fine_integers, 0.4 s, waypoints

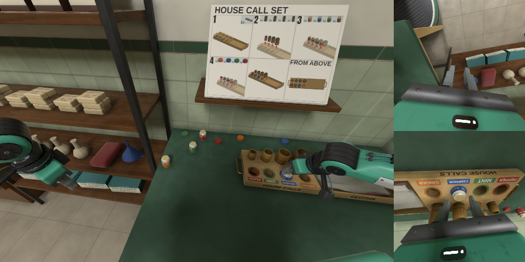R 435 -438 908, 43 -4 -90, 10 99 1, 47. L 438 339 1000, 13 -1 -99, 59 81 7, 24. Base. Head -8 40. Camera 137 -12 1416, 76 -11 -64, -14 -99 0
43484,-43823,90830,1383,26949,-220,4724,43822,33883,99977,9349,28635,442,2377,0,0,0,-1389,6978

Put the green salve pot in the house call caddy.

49045,-29608,92332,1383,26961,-210,4724,43845,33902,99964,9348,28635,437,2377,4,2,4,-1393,6974
